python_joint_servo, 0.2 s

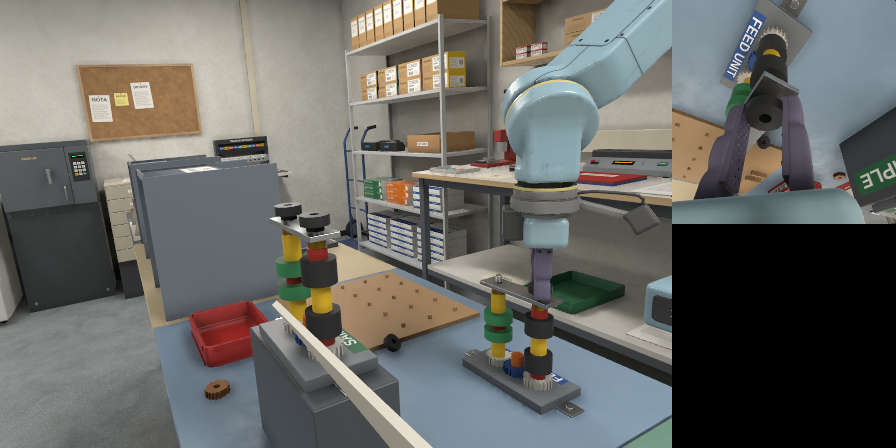R joints -22 35 -32 103 9 57 7, 564 -12 143, 1 0 -100, 70 72 0, 25. Torso joints 534. Camera 981 324 344, -42 -88 -22, -89 45 -8
arm.servo_j([-0.376, 0.606, -0.567, 1.796, 0.149, 0.995, 0.123])
arm.gripper.move(0.025)
torso.move(0.534)

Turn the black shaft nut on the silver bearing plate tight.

arm.servo_j([-0.468, 0.659, -0.733, 1.791, 0.266, 1.048, 0.475])
arm.gripper.move(0.018)
